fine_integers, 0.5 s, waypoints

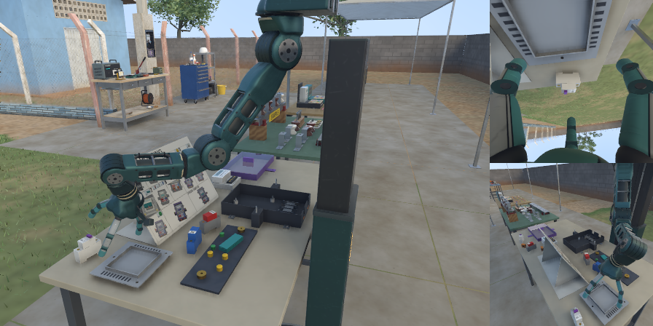R 492 298 120, 49 8 -87, 47 81 34, 148, tips 0 -85 153, 73 42 152, -73 42 153. Base. Camera -185 959 646, 34 -88 -34, -93 -36 0
49185,29810,11966,7778,25363,3105,14780,0,-8453,15276,7293,4211,15198,-7290,4209,15268,0,0,0

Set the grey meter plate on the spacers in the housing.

46966,28660,6929,6874,25985,1671,14780,0,-8425,15279,7286,4241,15197,-7271,4232,15191,-7,0,2
